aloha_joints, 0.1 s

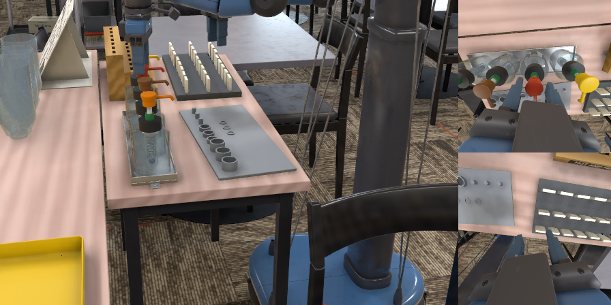R joints 12 -16 127 0 -111 -30, 319 -265 187, 0 0 -100, 31 -95 0, 47. L joints -24 30 72 0 -102 9, 564 -1 202, 0 0 -100, -26 -97 0, 47. Torso joints 828. Base. Camera 664 1560 697, -19 -88 -43, -98 20 1
[-0.419, 0.518, 1.264, 0.005, -1.781, 0.155, 0.50, 0.206, -0.284, 2.214, 0.005, -1.932, -0.520, 0.50, 0.828, 0.000, 0.000, 0.000]

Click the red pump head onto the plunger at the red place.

[-0.417, 0.517, 1.321, 0.005, -1.838, 0.153, 0.50, 0.206, -0.284, 2.213, 0.005, -1.931, -0.520, 0.50, 0.828, 0.000, 0.000, 0.000]
